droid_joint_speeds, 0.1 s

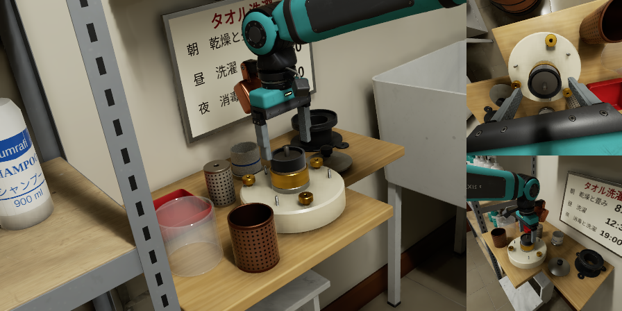R joints -6 5 98 0 77 10, 705 64 140, 0 0 -100, 7 100 0, 92. Camera 59 667 518, 74 -54 -40, -64 -75 -16

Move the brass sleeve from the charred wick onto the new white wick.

[0.00, 0.03, 0.19, 0.00, -0.23, 0.00, 0.17]
